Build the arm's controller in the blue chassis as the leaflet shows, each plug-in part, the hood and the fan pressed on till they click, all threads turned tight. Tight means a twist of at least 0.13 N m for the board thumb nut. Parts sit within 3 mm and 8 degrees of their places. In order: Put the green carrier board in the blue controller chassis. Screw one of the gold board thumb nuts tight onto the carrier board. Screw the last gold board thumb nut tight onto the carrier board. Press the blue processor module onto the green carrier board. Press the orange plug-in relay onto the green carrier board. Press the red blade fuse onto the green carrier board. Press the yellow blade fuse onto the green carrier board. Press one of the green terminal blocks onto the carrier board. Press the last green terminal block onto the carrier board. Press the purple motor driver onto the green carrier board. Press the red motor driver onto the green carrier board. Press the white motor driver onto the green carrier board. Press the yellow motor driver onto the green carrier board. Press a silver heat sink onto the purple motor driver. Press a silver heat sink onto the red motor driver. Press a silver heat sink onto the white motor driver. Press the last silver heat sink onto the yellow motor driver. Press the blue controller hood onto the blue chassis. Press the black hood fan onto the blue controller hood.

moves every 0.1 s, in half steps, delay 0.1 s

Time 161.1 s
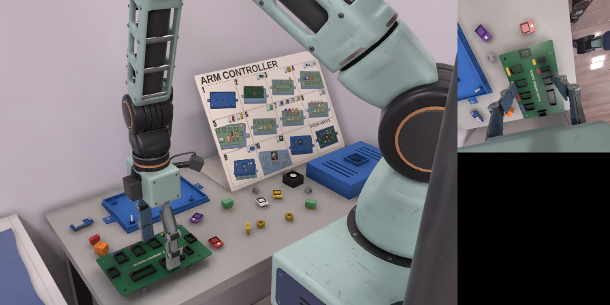C527 R466638425500600501559501419088e492491389

R489474596498500499500
R487492606
R486500612
R486500612
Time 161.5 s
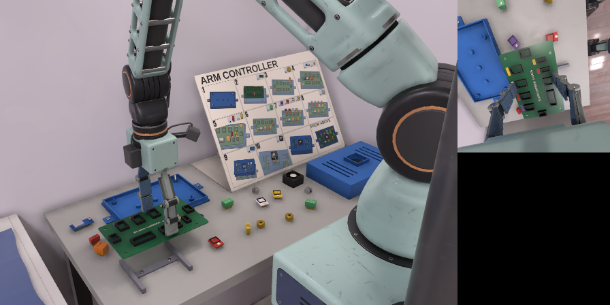C527 R463633446501600499559499419088e492497400

R488498613
R487498611
R486498602500500500500
R489502587
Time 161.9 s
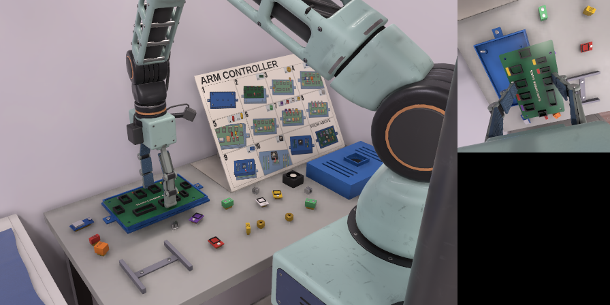C527 R460633470501600499559499419088e491509412

R492514560502502501500
R496522533
R498518514
R498510504
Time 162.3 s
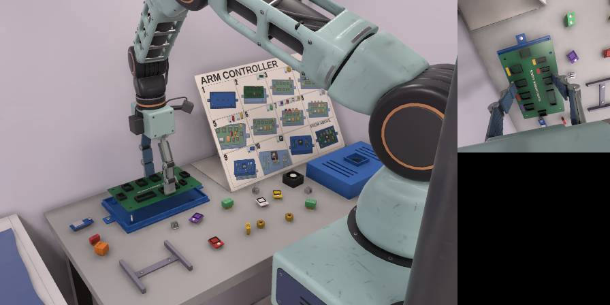C527 R458637482501600499558498419088e491517418

R498504499
hold
hold
R500500500
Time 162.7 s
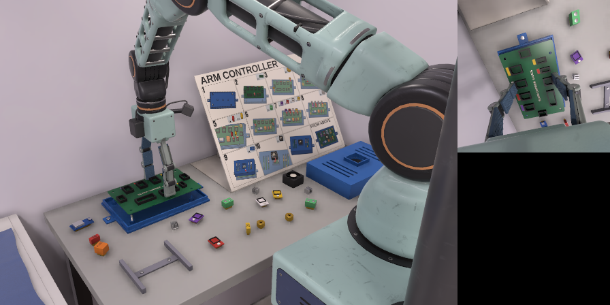C527 R458638482501600499558499419088e491517418

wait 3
R500504500502500501500
R498510499
R498510499502498501500
R500510500
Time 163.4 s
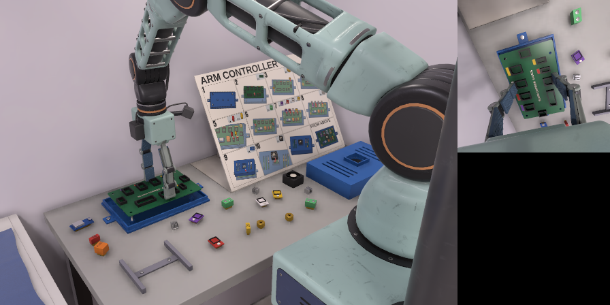C527 R458640482500600500559500419088e491517418

R501508498
R501508498
R500508500
R500510500
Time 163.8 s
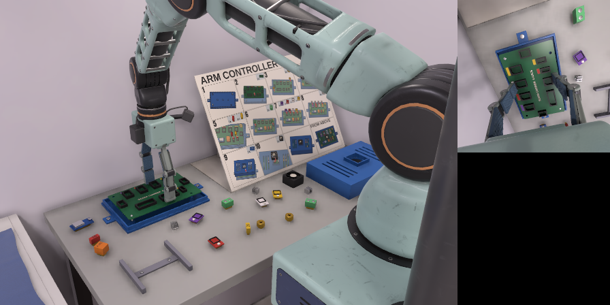C527 R458641482500600501559500419088e490518419

R500510500
R500510500
R500510500
R500508500
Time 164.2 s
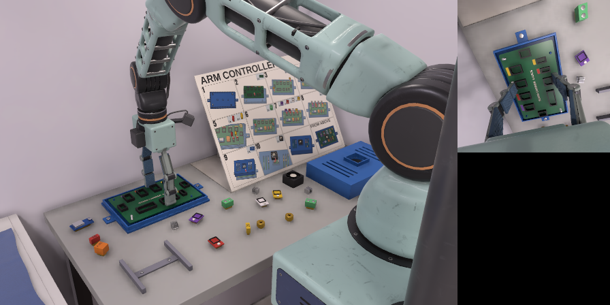C527 R458644482500600501559501419088e490520419

hold
hold
R500506500500500500510
hold
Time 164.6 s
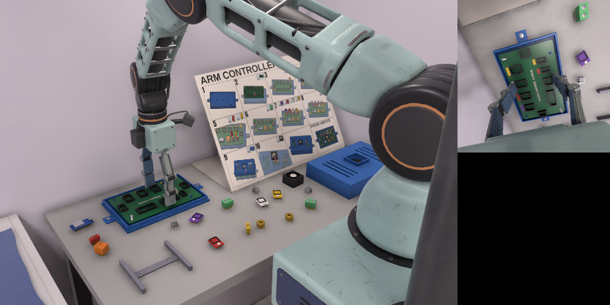C527 R458644482500600501559500419090e490520419

hold
hold
hold
hold
R500478500500500500460
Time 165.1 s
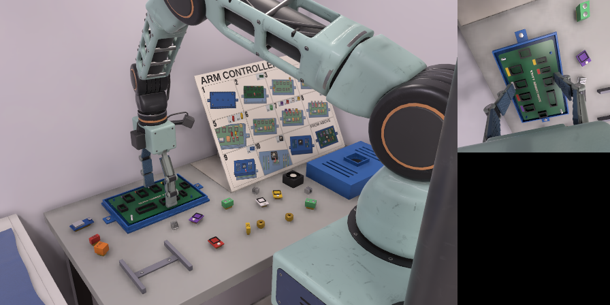C527 R458644482500600500559500419098e490520419

R505458498500494500460
R528454487501472498460
R554466474501446498460
R570480466500428500460
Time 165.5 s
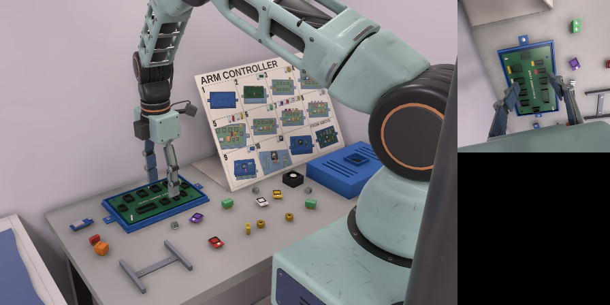C527 R464636479500600501574501433060e494510417

R578494463498420499471
R578500463499418497500
R578500463499418497500
R579500462499418497500
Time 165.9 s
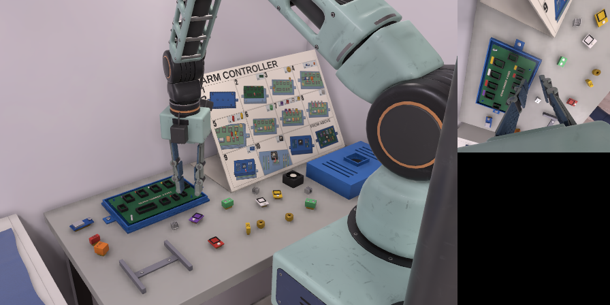C527 R481635471500600501599500489031e507498419

R579502462499418497500
R577502461498418499500
R579500462498418499500
R578500463499418497500
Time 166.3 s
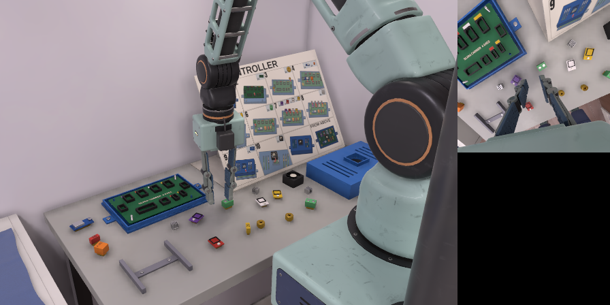C527 R499635462499600501587500549031e521490422

R577500463499420497500
R569500465499428497500
R563504469499436497500
R545512479498454499500
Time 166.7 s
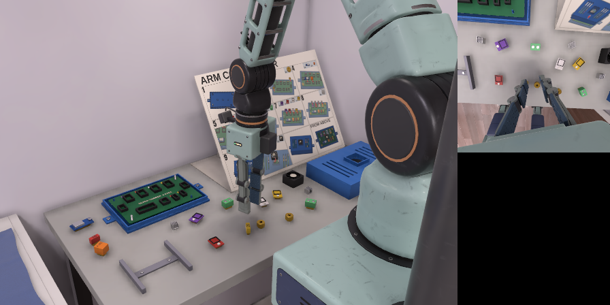C527 R514635455500600501547500588031e533485423

R526522488498472499500
R511520494
R504512500
R502504501500500500500
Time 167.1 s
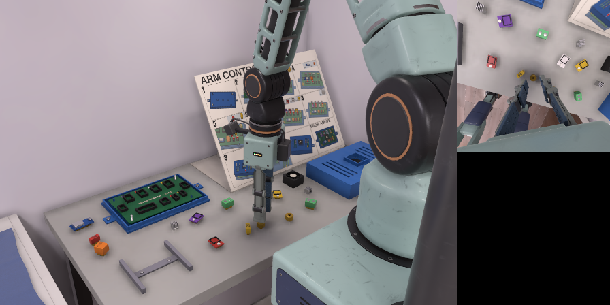C527 R517639453500600500536500593031e535487426

R500502500
hold
hold
hold
R496514500
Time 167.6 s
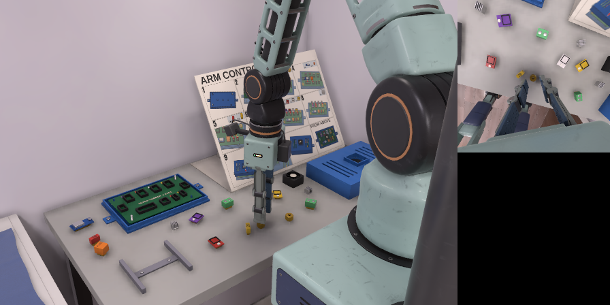C527 R517639453500600500536500593031e535487426

R493524501
R493526501
R498520499
R501512498
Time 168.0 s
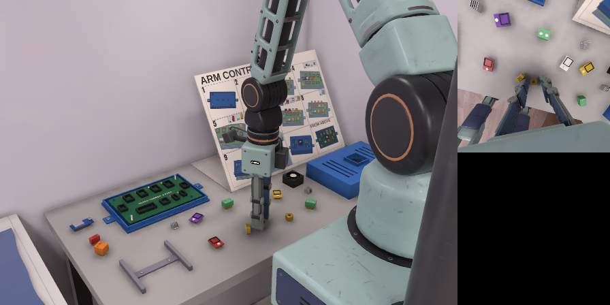C527 R516644453500600500536500593031e533491429

R500502500
hold
R500500500501500498469
hold
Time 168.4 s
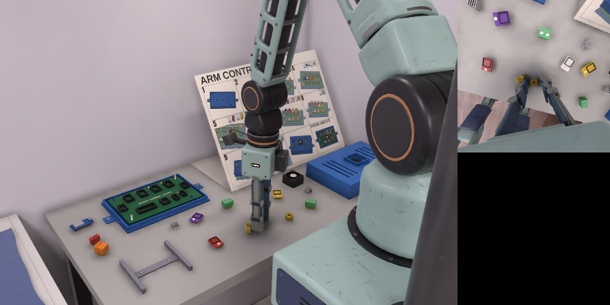C527 R516645453500600500536500593030e532492429

R500500500500500500500
hold
hold
hold
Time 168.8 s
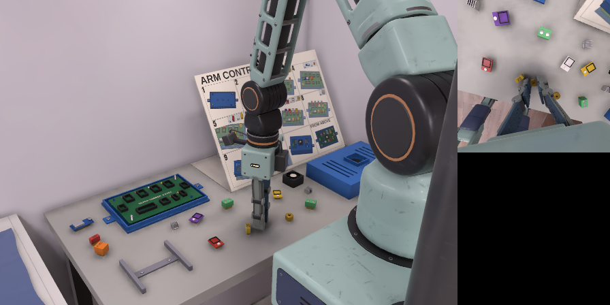C527 R516645453500600500536500593017e532492429

hold
hold
R500478500
R498456499500498500500
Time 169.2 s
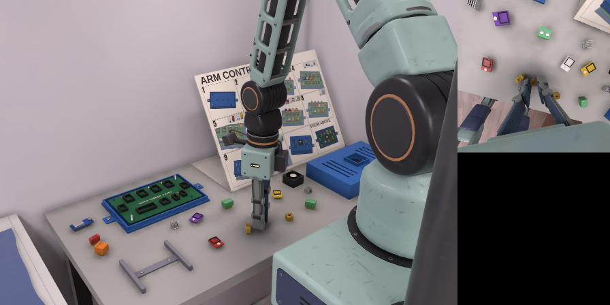C527 R516643453500600500536500593017e533490428

R485442500500482500500
R466444502500460500500
R449462505500438500500
R438488505500424500500
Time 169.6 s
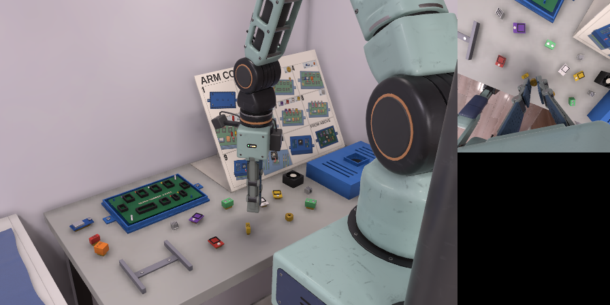C527 R510632454500600501508499600017e536484422

R434502505498420499500
R432502504500420500500
R432500504502420501500
R432500504502418501500
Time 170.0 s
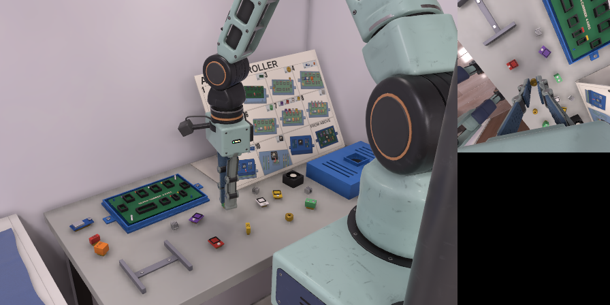C527 R495632455500600500449500586017e534488426

R432500504500418500500
R432500504500420500500
R432500504499420502500
R434500505499418502500
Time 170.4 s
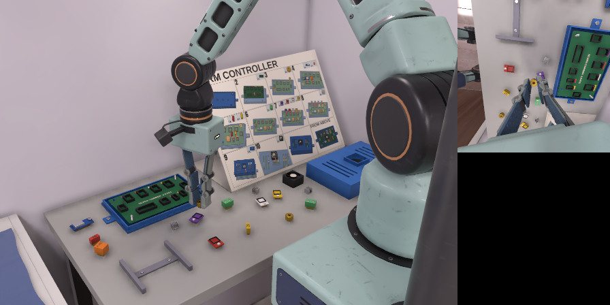C527 R480632455500600499408500540017e532495431

R434500505500418500500
R432500504502418501500
R432500504502418501500
R434500505500420500500
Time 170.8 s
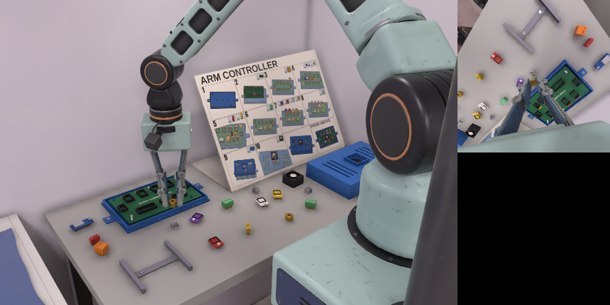C527 R465632456500600499402500478017e528503436

R432500504500418500500
R435500503500420500500
R441500504502426501500
R450504503502436501500
